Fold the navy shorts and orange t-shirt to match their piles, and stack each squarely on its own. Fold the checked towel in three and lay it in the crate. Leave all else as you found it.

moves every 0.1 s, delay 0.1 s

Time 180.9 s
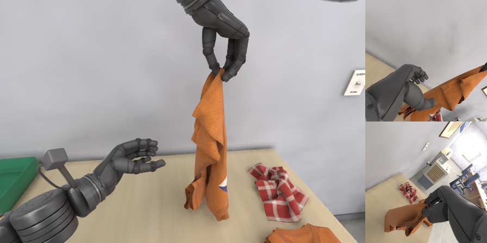C530 R520526350501600500595499532000t516545622i519560626m504554625r487550622l473552610e546494283 L485569335593508536536499407054t515488624i521419625m504419626r488418621l472414610e380585265 E494526

R500499500500487500500e517499502 L500497499500501501500r500501500l500504500
R500498499500488500500 L501496498501502501500t500501500i500501500r500501500
R501499499500488500500 L501497498l500502500
R501499499500488500500 L501497499500501500500t500499500m500501500r500501500
R501498499500488501500 L500497499l500501500
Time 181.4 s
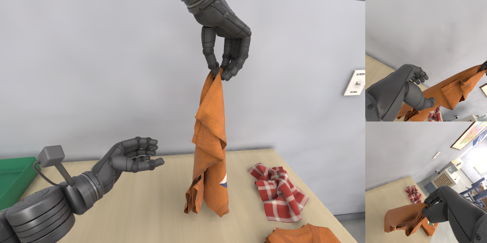C530 R520526351501600500585499553000t516545622i519560626m504554625r487550622l473552610e554493282 L484568335594509533533500406051t515486624i521421625m504420626r488419621l472417609e379584265 E494526

R500498499500488501500 L500497499500501500500i500501500m500501500r500501500l500501500
R501499500500488500500 L501497498t500496500i500502500m500501500r500501500
R500499500500488500500e515502502 L501496498500501500500t500499500i500501500r500501500l500501500
R500498499500488501500 L501496498500501500500t500496500i500502500m500502500r500501500l500501500
R501499499500488500500 L500497499500501500500t499500500i500501500m500501500r500501500
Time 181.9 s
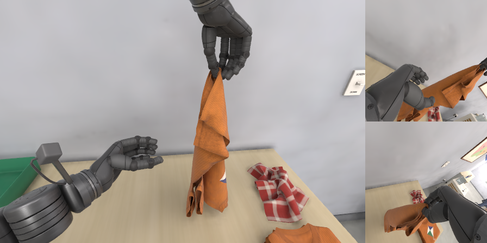C530 R519525351500600499573500569000t516545622i519560626m504554625r487550622l473552610e559493282 L484567335594509532532500405047t515484624i521422625m504421626r488421622l472418609e379583264 E494526

R501499499500488500500 L500497499500501500500t499500500r500501500l500501500
R500498499500487500500 L500497499500501500500t500501500m500501500r500501500l500502500
R500498499500487501500 L501497498500501500500r500501500
R501499500500488501500 L501497498500501500500i500501500r500501500
R501499500500489500500 L501497498t500499500
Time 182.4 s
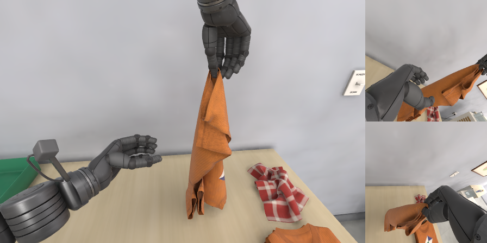C530 R519525351500600499555501583000t516546622i519560626m504554625r487550622l473552610e566493282 L484566335595509530530500405045t515483624i521423625m504423626r488422622l472421609e378581264 E494526

R501499499500490500500 L501497499500501500500
R500498499500492500500
R500498499500495500500 L500498499
hold
R501499499501499500500
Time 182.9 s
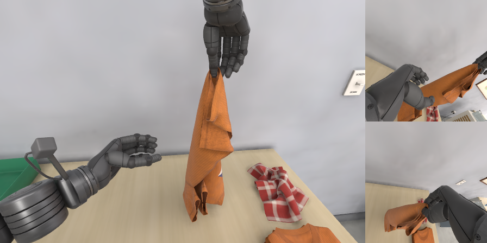C530 R518525352500600499541501591000t516546622i519560626m504553625r487550622l473552610e570494283 L483565334595509529529499404044t515483625i521424625m504423626r488422622l472421609e378581264 E494526

hold
hold
hold
hold
hold
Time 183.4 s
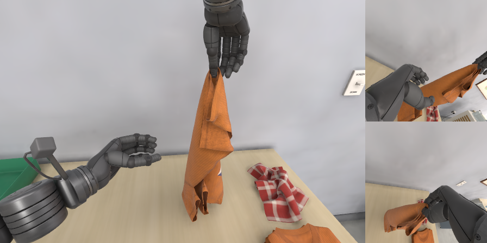C530 R518525352500600500541500591000t516546622i519560626m504553625r487550622l473552610e571494283 L483565334595509529529500404044t515483625i521424625m504423626r488422622l472421609e378580263 E494526

hold
hold
hold
hold
hold
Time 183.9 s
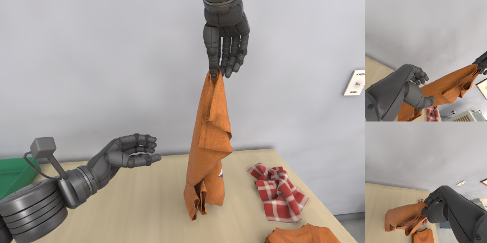C530 R518525352500600500541500591000t516546622i519560626m504553625r487550622l473552610e571494283 L483565334595509529529499404044t515483625i521424625m504423626r488422622l472421609e378580263 E494526

hold
hold
hold
hold
hold
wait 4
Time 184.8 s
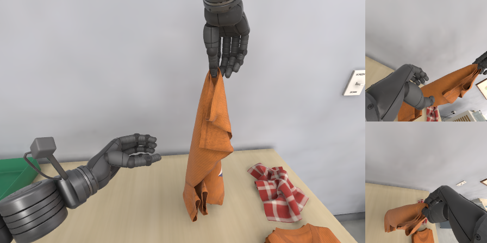C530 R518525352500600500541500591000t516546622i519560626m504553625r487550622l473552610e571494283 L483565334595509529529500404044t515483625i521424625m504423626r488422622l472421609e378580263 E494526

hold
hold
L506497498t500499500i500501500m500501500r500501500l500501500
L511495496501499500500t500496500i500502500r500504500l500503500
L518493495501498499500t501489498i500505499m500503499
L523493495501497498500t500496500i500504500m500505500r500504500l500504500
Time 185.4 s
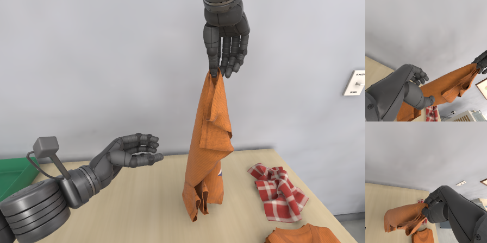C530 R518525352500600500541500591000t516546622i519560626m504553625r487550622l473552610e571494283 L485564334595508529530500404042t515482625i521424625m504424625r488423622l472422609e379581265 E494526

L525493496501496498500t500496500i500502500m500502500r500503500
L525493497501496498500t500492499i500505500m500504500r500504500l500505500
L525494498500496498500t500499500i500503500m500504500
L526496499500496498500t500497500m500502500r500503500e533517524
L526498501501497499500t500492498i500505499m500504499
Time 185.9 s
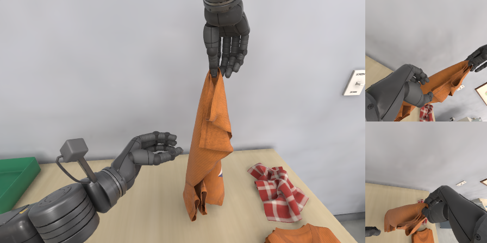C530 R518525352500600500541500591000t516546622i519560626m504553625r487550622l473552610e571494283 L497561333593505536536500407026t515471623i521431625m504429625r488429622l472428609e391588278 E494526

L525499502t500501500i500500501m500501500
L525499504t500504500
L523499505t500507502i500498501
L521500507
L518500506e517500510
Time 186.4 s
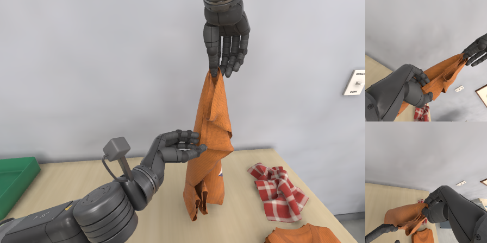C530 R518525352500600500541500591000t516546622i519560626m504553625r487550622l473552610e570494283 L510561335592503538538500408027t515474624i521431626m504432625r488431622l472429609e406593287 E494526

L513500504e513498508
L508499503e509499505
L504500501e505500502
hold
L500499499
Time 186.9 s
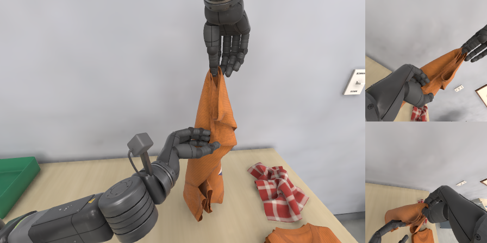C530 R518525351500600500541500591000t516546622i519560626m504553625r487550622l473552610e570494282 L516561338592504538538500408028t515475625i521432626m504431625r488431622l472429609e412593290 E494526

hold
hold
hold
L499499499
hold
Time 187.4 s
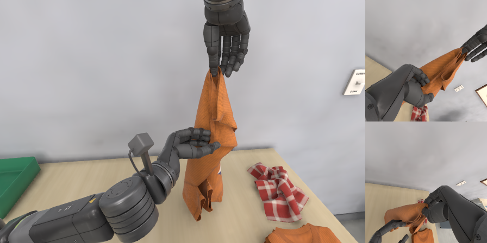C530 R518525351500600500541500591000t516546622i519560626m504553625r487550622l473552610e570494282 L516561338592503538538500408028t515475625i521432626m504431625r488431622l472429609e412593291 E494526

hold
hold
hold
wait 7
L498499499
L496499500i500499500r500499500
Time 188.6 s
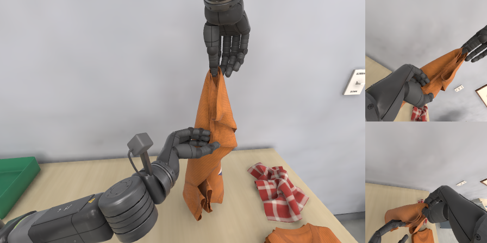C530 R518525351500600500541500591000t516546622i519560626m504553625r487550622l473552610e571494282 L516561338592504538538500408028t515475625i521432626m504431625r488431622l472429609e412593290 E494526

L493499501
L493499503t500501500m500499500l501499500
L496499504
L500499505
L504499504
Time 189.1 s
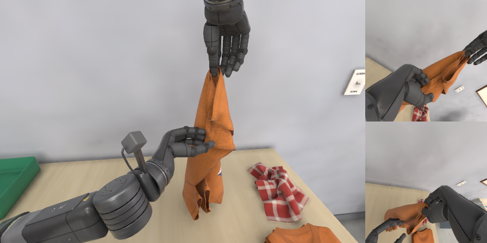C530 R518525351500600500541500591000t516546622i519560626m504553625r487550622l473552610e571494283 L513561340592503538538500408030t515475625i521431626m504431625r488430622l473428609e409593289 E494526

L506498502
L506499500
L504499500
hold
hold
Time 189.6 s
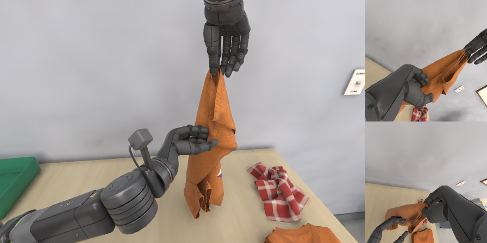C530 R518525351500600500541500591000t516546622i519560626m504553625r487550622l473552610e570494282 L516561341592504538538500408030t515476625i521431626m504431625r488430622l473428609e411593290 E494526

hold
hold
hold
hold
hold
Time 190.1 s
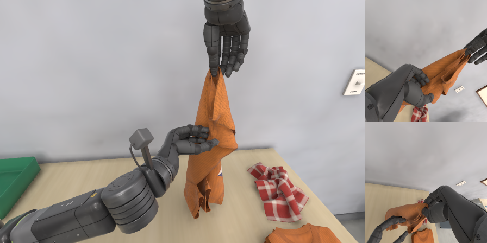C530 R518525351500600500541500591000t516546622i519560626m504553625r487550622l473552610e570494282 L516561341592503538538500408030t515476625i521431626m504431625r488430622l473428609e412593290 E494526

hold
hold
hold
hold
hold
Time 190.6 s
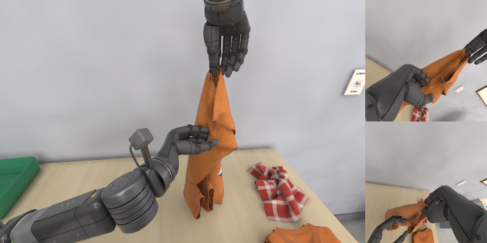C530 R518525351500600500541500591000t516546622i519560626m504553625r487550622l473552610e571494282 L516561341592503538538500408030t515476625i521431626m504431625r488430622l473428609e412593290 E494526

L497499498t500501500i500498500m500499500r500498500l500499500
L494499497t500502500m500498500l500498500
L490499496500501500500t500505500i500496500m500496500r500496500l500496500e487496494
L487499495500502500500t500502500i500499500m500499500r500499500l500499500e482495492
L486500494500503500500t500506500i500494500m500494500r500494500l500494500e481496491
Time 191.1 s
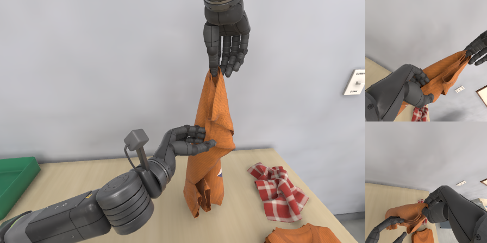C530 R518525351500600500541500591000t516546622i519560626m504553625r487550622l473552610e570494282 L513561341593504538538500407034t515478625i521429626m504429625r488428622l473426609e409593289 E494526

L486500492500503500500t500501500i500499500m500499500r500499500l500499500
L487499492500503500500t500506500i500494500m500493500r500494500l500493500
L488500491500503500500t500501500i500499500m500499500r500499500l500499500
L489500490t500506500i500494500m500494500r500494500l500494500
L490500488500501500500t500501500i500499500m500499500r500499500l500500499
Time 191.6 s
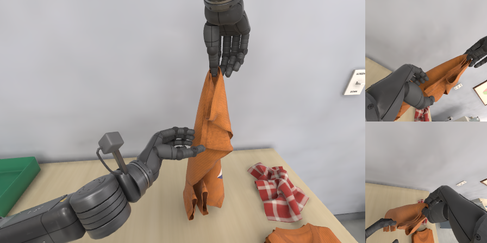C530 R518525351500600500541500591000t516546622i519560626m504553625r487550622l473552610e571494282 L507562337594504533533500406045t515483625i521423626m504423625r488423622l473420609e400591284 E494526

L492499487t500506500i500494500m500494500r500494500l500495500
L493500487t500501500i500499500m500499500r500499500l500499500
L495500487t500507500i500494500m500494500r500494500l500493500e493498494
L497500488t500502500i500498500m500499500r500498500l500498500
L498499491t500507500i500493500m500493500r500493500l500496500
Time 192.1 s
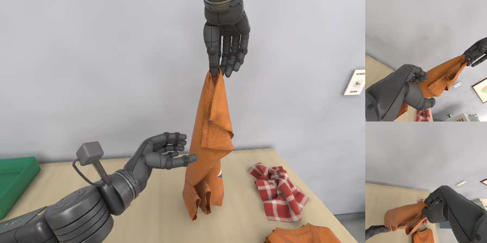C530 R518525352500600500541500591000t516546622i519560626m504553625r487550622l473552610e571494283 L502562331595504532532500405054t515488625i521418626m504418625r488418622l473416609e395592279 E494526

L499499493t500511500i500490500m500490500r500489500l501495499
Lt500516500i500485500m500484500r500486500l500490497
Li500488500r500488500l500489495
Li500493499
hold
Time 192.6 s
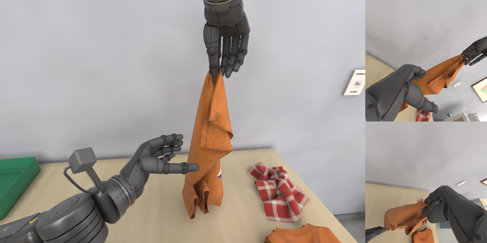C530 R518525352500600500541500591000t516546622i519560626m504553625r487550622l473552610e571494283 L501562328595504532532500405090t515506625i521400626m504401626r488401622l473404606e394592278 E494526

Lm500499500
hold
hold
hold
hold
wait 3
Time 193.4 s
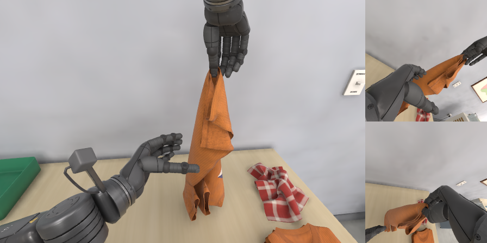C530 R518525352500600500541500591000t516546622i519560626m504553625r487550622l473552610e571494283 L501562329595504532532500405091t515506625i521400625m504400625r488400622l473403606e394592279 E494526

hold
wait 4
L501504498
L503509497500501499500
L505514496500502499500
L507517496501503499500
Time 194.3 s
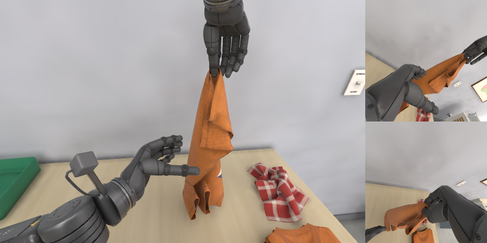C530 R518525352500600500541500591000t516546622i519560626m504553625r487550622l473552610e571494283 L502564328595503531532500405091t515506625i521400625m504400625r488400622l473403606e394594278 E494526

L510518497501503499500e509526490
L512516498501503498500
L516512499500503498500
L519508500
L522503501500501500500
